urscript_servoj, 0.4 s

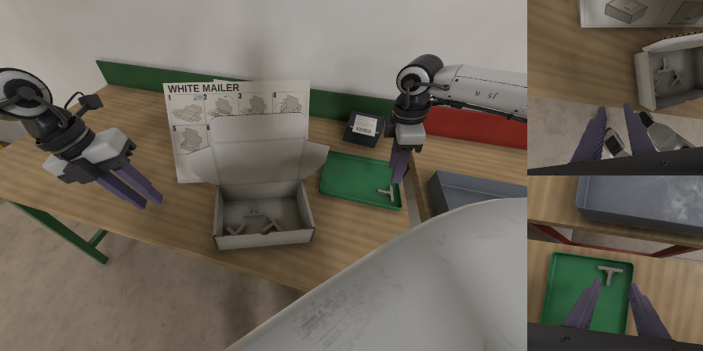R joints 93 91 -102 102 -98 94 -33, 314 -556 114, -18 -15 -97, -69 73 1, 48. L joints 99 21 -105 76 -63 73 -156, 505 37 162, -13 -28 -95, -40 -86 31, 30. Torso joints 386. Base. Head -30 48. Camera 138 -39 553, 58 -33 -74, -50 -87 0
servoj([1.6303, 1.5885, -1.7718, 1.7720, -1.7186, 1.6380, -0.5700]) # right
rq_move(159) # right
servoj([1.7239, 0.3698, -1.8239, 1.3271, -1.0946, 1.2736, -2.7143]) # left
rq_move(195) # left
set_torso([0.386])
set_base([0.000, 0.000, 0.0000])
set_head([-0.5232, 0.8387])

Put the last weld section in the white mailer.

servoj([1.5546, 1.5637, -1.8170, 1.7112, -1.7421, 1.5146, -0.5640]) # right
set_base([0.000, 0.000, 0.0001])
set_head([-0.5206, 0.8384])
